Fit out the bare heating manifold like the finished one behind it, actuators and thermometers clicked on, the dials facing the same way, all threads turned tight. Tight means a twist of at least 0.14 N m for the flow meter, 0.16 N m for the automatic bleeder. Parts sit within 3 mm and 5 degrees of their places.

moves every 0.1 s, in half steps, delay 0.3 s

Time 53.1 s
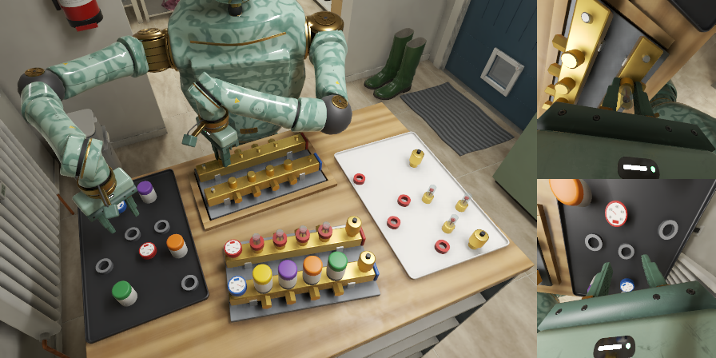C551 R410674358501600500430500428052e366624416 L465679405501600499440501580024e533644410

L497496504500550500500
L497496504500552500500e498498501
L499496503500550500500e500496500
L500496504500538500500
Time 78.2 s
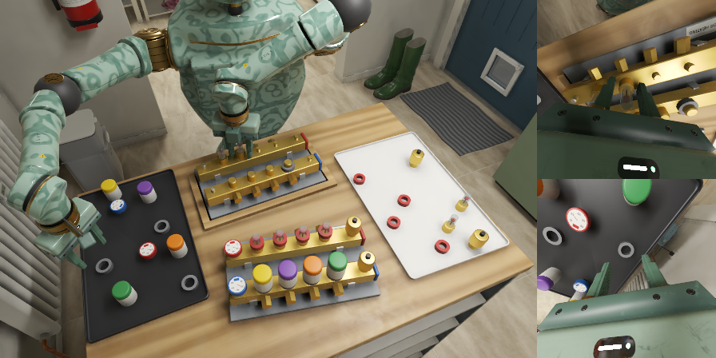C551 R398674338501600500460500408052e380622408 L477678410501600501600499495038e538589426

hold
hold
hold
L499498503500550500500
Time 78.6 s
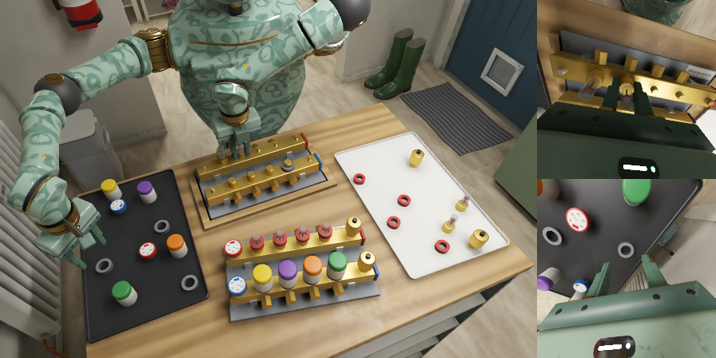C551 R398674338501600500460500408052e380622408 L477678410501600501593499538024e537588427

L499498503500598500500
L499498503500620500500
L499498503500622500500
L499498503501622502500
L499498503501622502500
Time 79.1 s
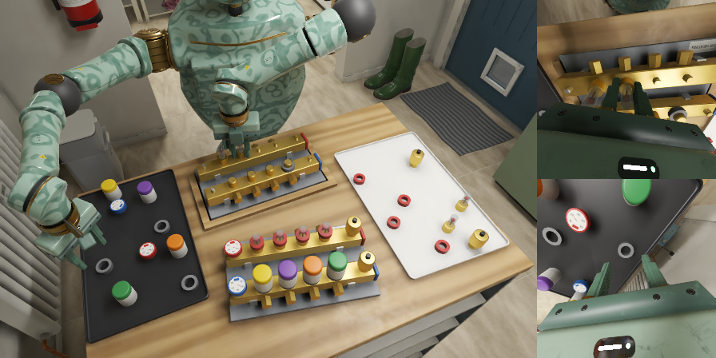C551 R398674338501600500460500408052e380622408 L477678410501600501600499493024e540593424

L499498503500622500500
L501498502500622500500
L501498502501622502500
L501498502501620502500
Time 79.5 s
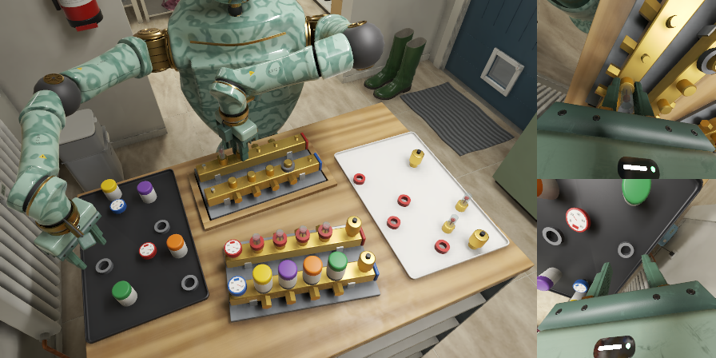C551 R398674338501600500460500408052e380622408 L477678410501600501557500418024e545605417

L501498502500620500500
L501498502500622500500e505560487
L501498502500622500500
L500498500500622500500
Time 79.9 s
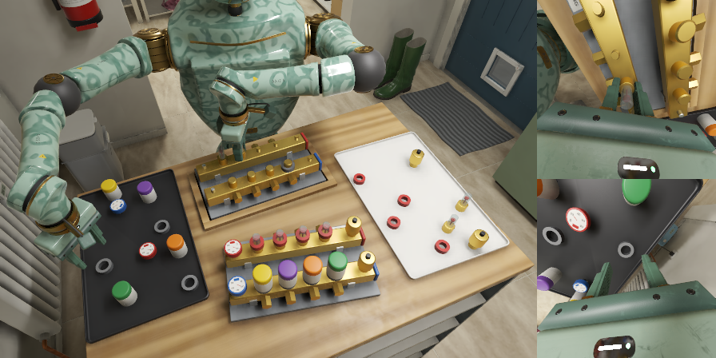C551 R398674338501600500460500408052e380622408 L477678410501600501472501404024e548616413

L500498500501620502500
L500498500501620502500e493558494
L500498500500620500500
L500498500499622503500
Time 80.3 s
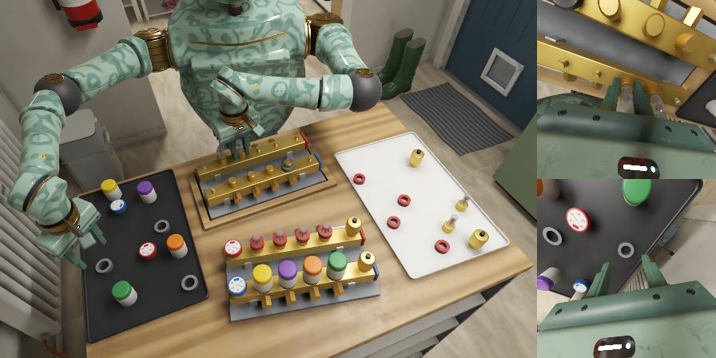C551 R398674338501600500460500408052e380622408 L477678410501600501408501462024e547628411

L498498501499622503500
L498498501499622503500e492526502
L497498499501622502500e496512500
L497498499500612500514e497504499
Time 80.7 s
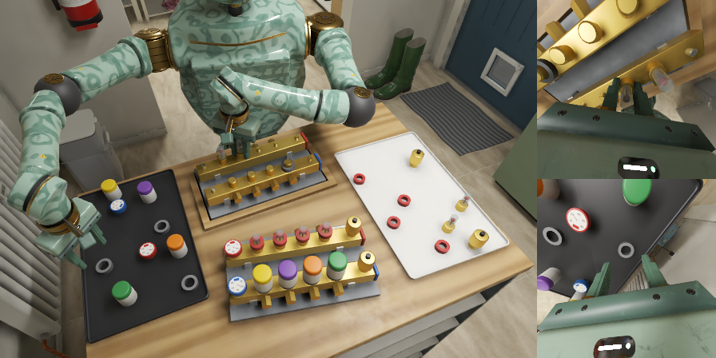C551 R398674338501600500460500408052e380622408 L477678410501600501412501548024e546639410

L498498501500572500500
hold
L500498504501504502500
L499498503501492502500
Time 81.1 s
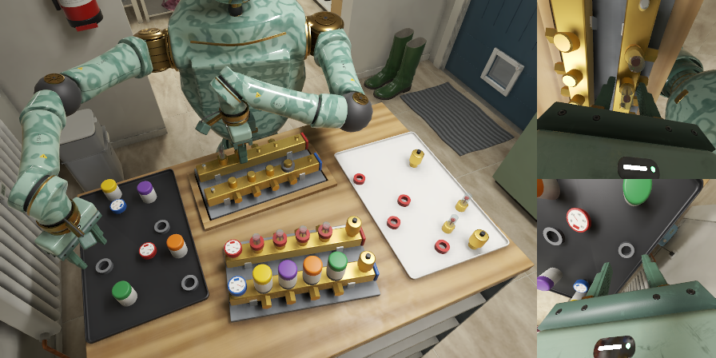C551 R398674338501600500460500408052e380622407 L477678410502600500475500597038e545643410

L498500501500454500500
L500500500500412500500
L501498502500390500500
L501498502500386500500
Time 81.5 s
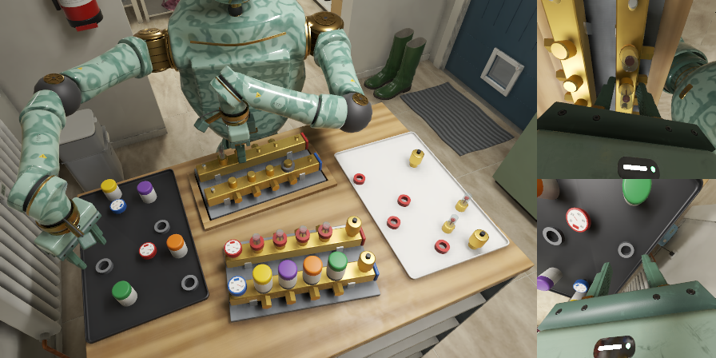C551 R398674338501600500460500408052e380622408 L477678410501600501479500598038e545644410

L501498502500386500500
L499498503500388500500
L499498503500388500500e505456506
L501500502500388500500
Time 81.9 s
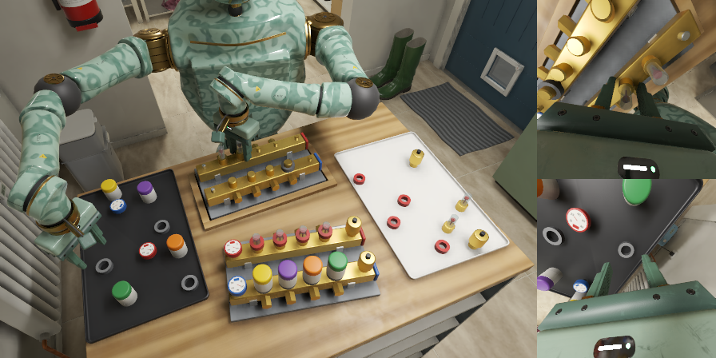C551 R398674338501600500460500408052e380622408 L477678410501600501414500550038e547634410

L501500502500386500500
L500498500500388500500
L498498501500388500500
L501498502500388500500
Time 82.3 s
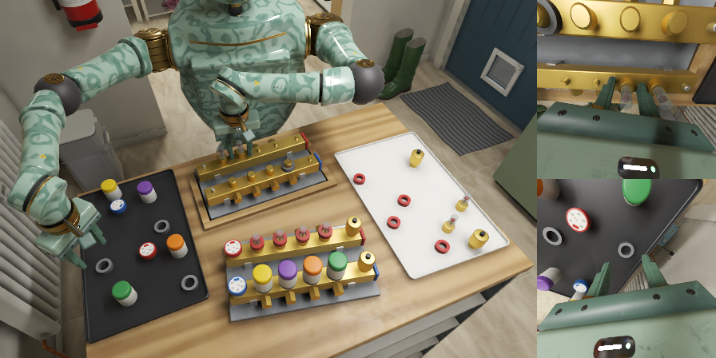C551 R398674338501600500460500408052e380622408 L477678410501600501404501471038e548623412

L501498502500386500500
L500498500500386500500
L500500500500388500500
L501500502500388500500
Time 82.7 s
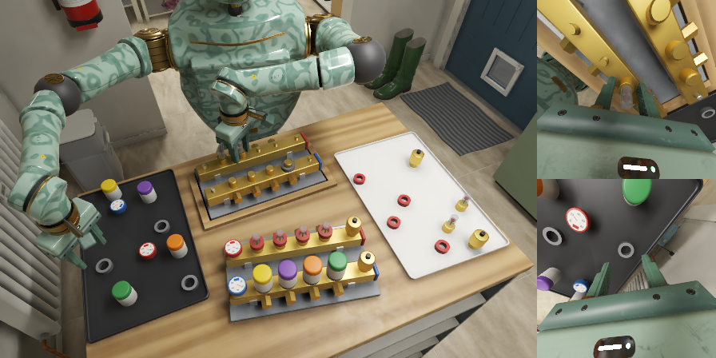C551 R398674338501600500460500408052e380622408 L477678410501600500457501410038e547612415

L501498502500388500500
L501498502500386500500
L500498500500386500500
L501498502500388500500
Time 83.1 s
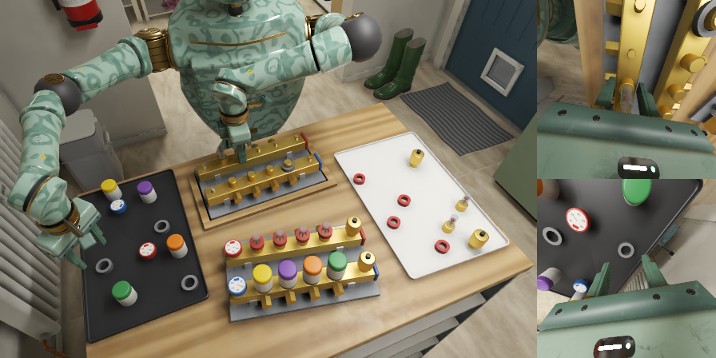C551 R398674338501600500460500408052e380622408 L477678410501600500538500408038e544601419

L501498502500388500500e478466524
L501498502501394502462e492486511
L500498500500434500500
L500500500500476500500e504502498
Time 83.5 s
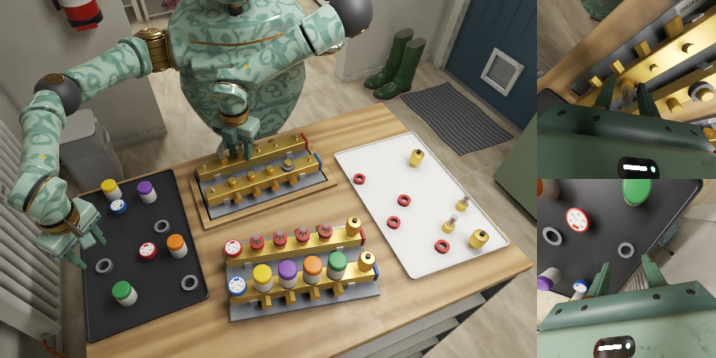C551 R398674338501600500460500408052e380622408 L477678410501600501594499466038e538591425

hold
hold
hold
L500500500500544500500
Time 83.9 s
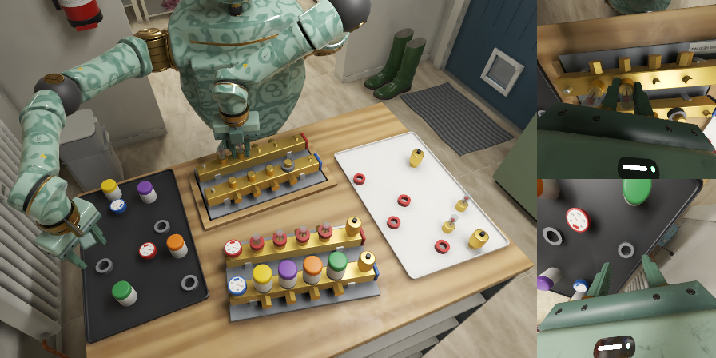C551 R398674338501600500460500408052e380622408 L477678410501600501600499506024e537589427

L500500500500590500500
L500500500501610502500
L498500501501612502500
L498500501500612500500
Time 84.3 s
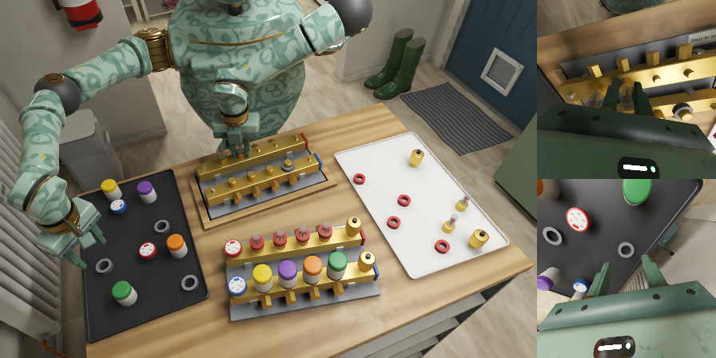C551 R398674338501600500460500408052e380622408 L477678410501600501599499485024e538591425

L498500501499610503500
L498500501501610502500
L499500503500610500500
L499500503501610502500
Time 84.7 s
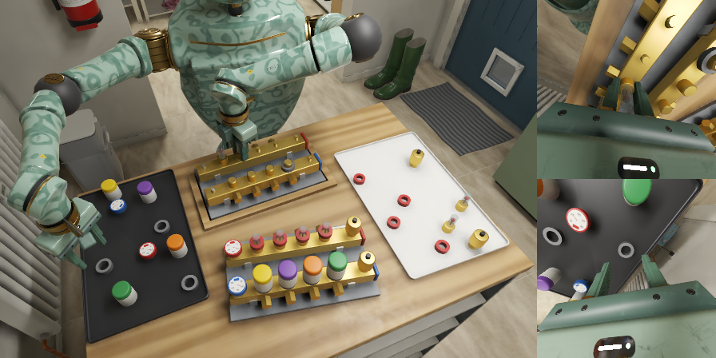C551 R398674338501600500460500408052e380622408 L477678410501600501557500418024e544601419

L499498503501610502500
L498498501500612500500
L498498501500612500500
L498498501501610502500
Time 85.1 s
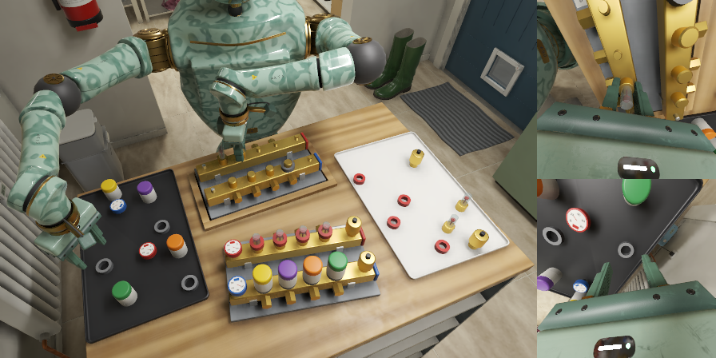C551 R398674338501600500460500408052e380622408 L477678410501600501480501402024e547612415

L498498501501610502500
L498498501500610500500
L498498501498610501500
L498498501501610502500
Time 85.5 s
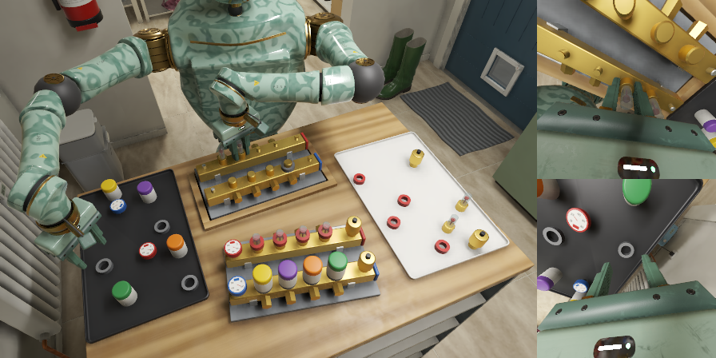C551 R398674338501600500460500408052e380622408 L477678410501600501415501447024e548623412

L498498501501610502500e494554496
L498498501499610503500
L498498501499606503500
L498498501501586502500e491542500
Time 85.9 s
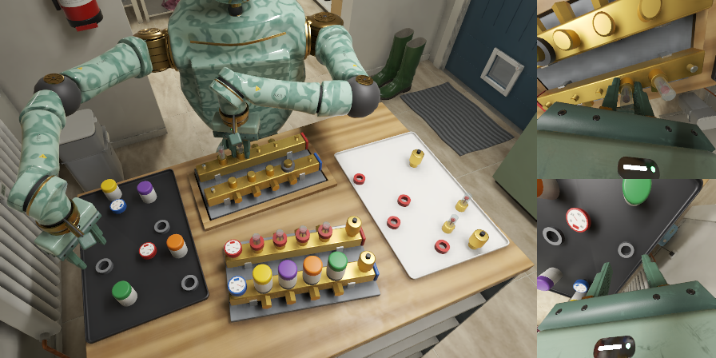C551 R398674338501600500460500408052e380622408 L477679410501600501403501525024e547632411

L498498501501564502500
L498498501499554503500e496512500
L498498501498550501500
L498498501500550500500e500496500
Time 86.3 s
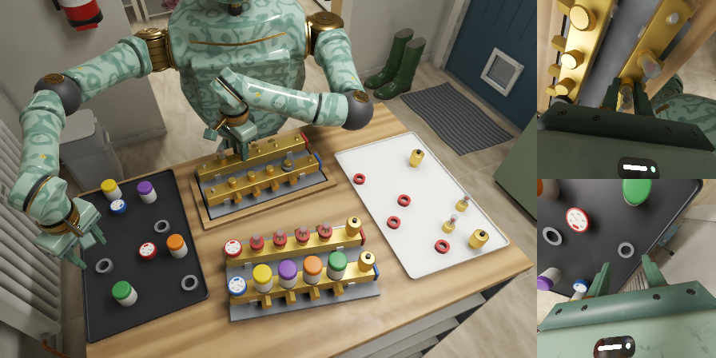C551 R398674338501600500460500408052e380622408 L477679410501600501441500581024e545642410

L498498501500550500500
L498498501500550500500e498502501
L498498501500550500500e500498500
L498498501500550500500
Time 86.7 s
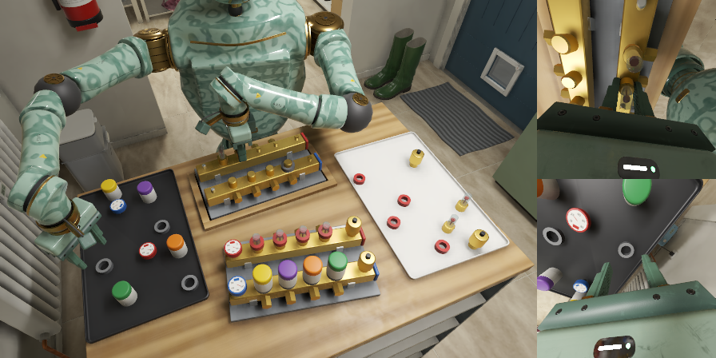C551 R398674338501600500460500408052e380622408 L477679410501600500471500596024e545644410

L498498501500550500500e500496500
L498498501500552500500
L498498501500550500500
L498498501500538500500
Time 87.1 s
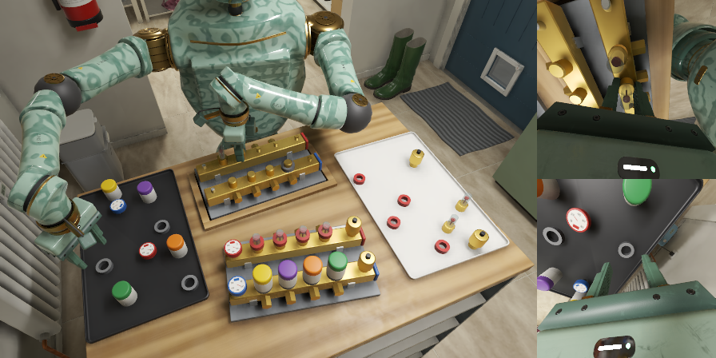C551 R398674338501600500460500408052e380622408 L477679410501600500512500599024e545644410

L498498501500526500500
L501498502500496500500
hold
hold
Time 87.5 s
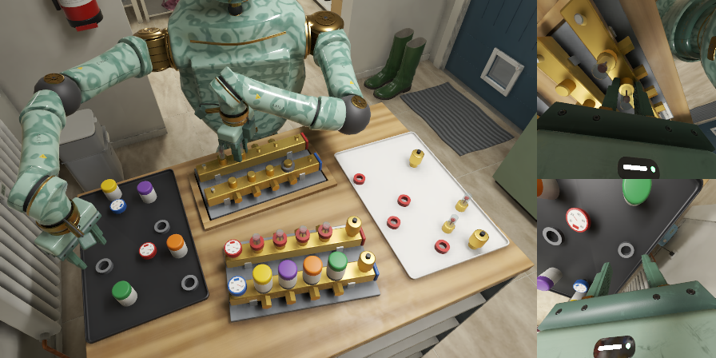C551 R398674338501600500460500408052e380622408 L477679410501600500539499592024e544646411

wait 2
L500500500500506500500
L500500500500516500500
hold
L500500500500508500500
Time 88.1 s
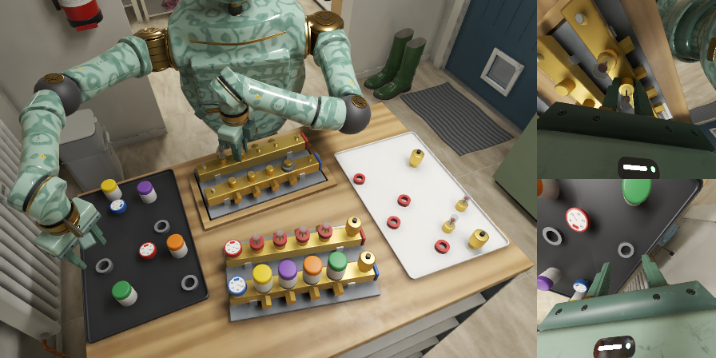C551 R398674338501600500460500408052e380622408 L477679410501600500538499593024e544645411

hold
hold
R501518502 L501498502500500500500
R501538502 L501498502500500500511
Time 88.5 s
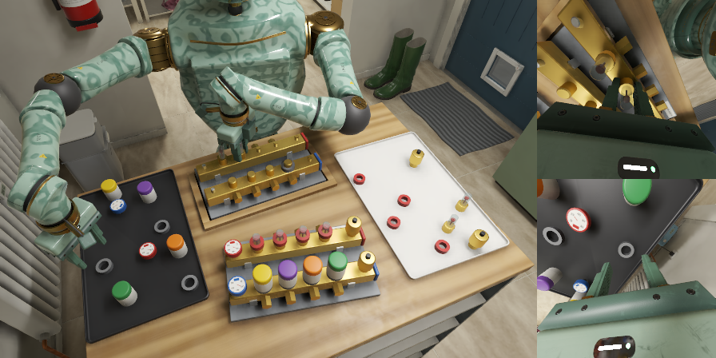C551 R398674338501600500460500408052e380622408 L477679410501600500544499590024e544646411

R501556502
R501560502
R501552502
R501538502
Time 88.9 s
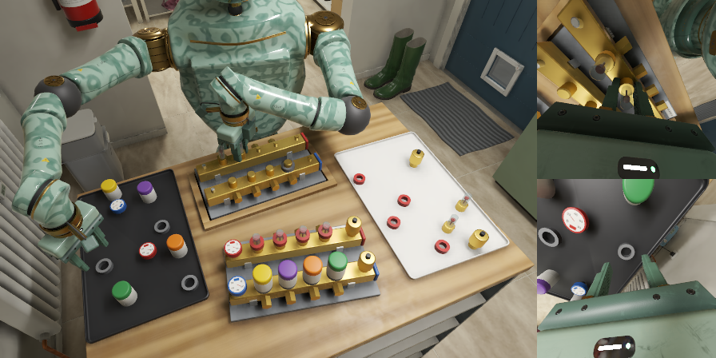C551 R398677338501600500460500408052e379624408 L477679410501600500544499590024e544646411

R501522502
R500510500
R500504500
hold
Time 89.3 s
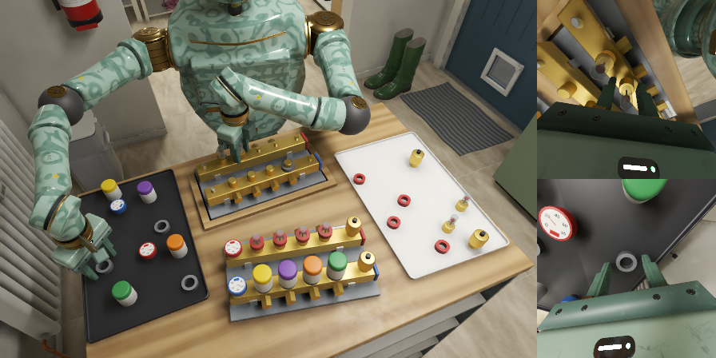C551 R398688338501600500460500408052e378630407 L477679410501600500544499590035e544646411

R501498502
R499496503500500500460
R499498503500500500460
R500498500500500500460
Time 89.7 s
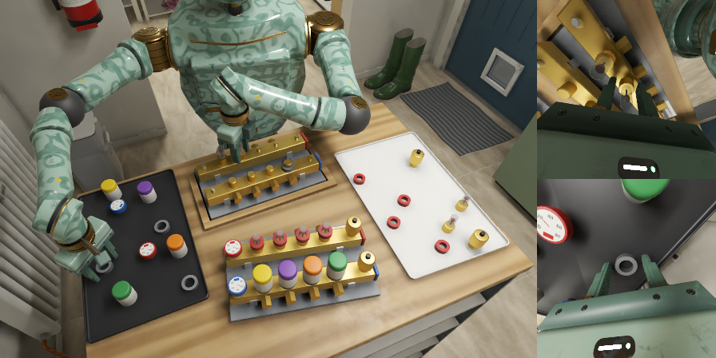C551 R398691338501600500460500408052e378631407 L477679410501600500544499590035e544646411

R500500500500500500490
R501500502500500500490
R501500502500500500490
hold
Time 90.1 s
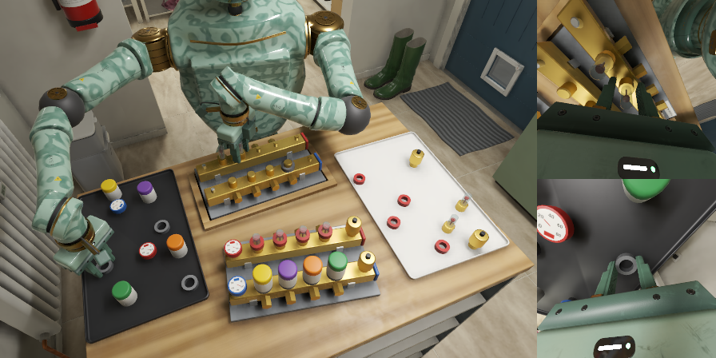C551 R398691338501600500460500408033e378631407 L477679410501600500544499590035e544646411

hold
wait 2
R507482506 L500480500
R519466513 L500458500
R541452527 L499430503
